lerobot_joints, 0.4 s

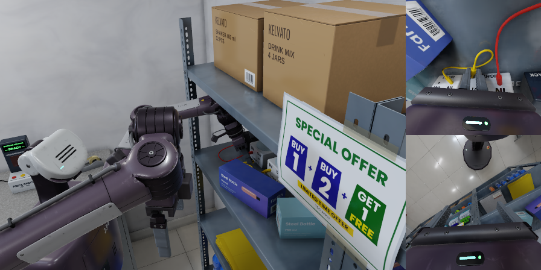R joints 170 21 -141 83 63 115 -81, 362 -100 1575, 0 0 -100, 0 100 0, 110. L joints -13 110 16 76 -72 28 96, 506 565 1291, 41 -13 -90, -7 98 -18, 12. Torso joints 899. Base. Camera 505 -536 2012, -14 87 -48, 99 13 -6
{"right_j1.pos": 170.0, "right_j2.pos": 20.6, "right_j3.pos": -140.5, "right_j4.pos": 83.1, "right_j5.pos": 62.6, "right_j6.pos": 115.2, "right_j7.pos": -81.2, "right_grip.pos": 100, "left_j1.pos": -12.6, "left_j2.pos": 110.2, "left_j3.pos": 16.5, "left_j4.pos": 75.5, "left_j5.pos": -72.4, "left_j6.pos": 28.5, "left_j7.pos": 96.2, "left_grip.pos": 10, "t1.pos": 899.5, "forward.pos": 0.0, "left.pos": 0.0, "turn_left.pos": 0.0}

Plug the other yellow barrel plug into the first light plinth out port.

{"right_j1.pos": 170.0, "right_j2.pos": 20.5, "right_j3.pos": -140.5, "right_j4.pos": 83.0, "right_j5.pos": 62.5, "right_j6.pos": 115.2, "right_j7.pos": -81.2, "right_grip.pos": 100, "left_j1.pos": -10.0, "left_j2.pos": 108.5, "left_j3.pos": 16.6, "left_j4.pos": 78.2, "left_j5.pos": -72.4, "left_j6.pos": 23.3, "left_j7.pos": 120.9, "left_grip.pos": 0, "t1.pos": 899.2, "forward.pos": 0.0, "left.pos": 0.0, "turn_left.pos": 0.0}
